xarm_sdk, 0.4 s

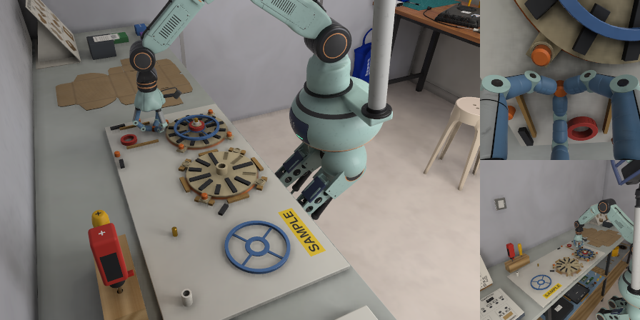R 542 -44 17, 0 0 -100, 49 87 0, 11, tips 0 -13 131, 12 7 131, -12 7 132. Base. Camera 603 1040 678, -25 -76 -60, -95 32 0
arm.set_servo_cartesian([542.2, -44.3, 16.8, 179.7, 0.1, 150.7])
arm.set_gripper_position(65)
arm.move_thumb(0.0, -13.0, 131.3)
arm.move_index(11.9, 6.6, 131.5)
arm.move_middle(-11.8, 6.8, 131.6)
base.move(0.0, 0.0, 0.0)

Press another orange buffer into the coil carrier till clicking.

arm.set_servo_cartesian([541.9, -43.7, 18.6, 179.7, 0.1, 150.7])
arm.set_gripper_position(0)
arm.move_thumb(0.0, -4.3, 124.7)
arm.move_index(-2.1, -0.9, 120.3)
arm.move_middle(1.8, -1.1, 120.5)
base.move(-0.1, 0.1, 0.0)
